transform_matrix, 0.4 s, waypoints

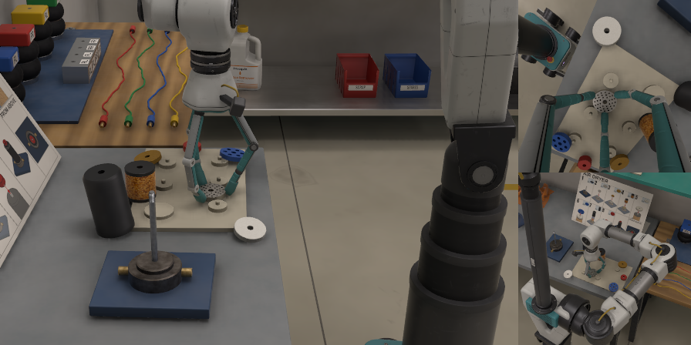R 426 79 20, 0 0 -100, 99 14 0, 42, tips 0 -27 199, 24 14 199, -24 14 199. Base. Camera 249 1170 606, 8 -89 -45, -99 -10 2
matrix: -0.137 0.991 0.001 0.426 0.991 0.137 -0.002 0.079 -0.002 0.000 -1.000 0.020; gripper: 0.042; thumb: 0.000 -0.027 0.199; index: 0.024 0.014 0.199; middle: -0.024 0.014 0.199
base: 0.000 0.000 0.000

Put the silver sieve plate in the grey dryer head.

matrix: -0.137 0.991 0.000 0.426 0.991 0.137 -0.002 0.080 -0.002 -0.001 -1.000 0.043; gripper: 0.028; thumb: 0.000 -0.020 0.197; index: 0.016 0.009 0.197; middle: -0.014 0.008 0.197
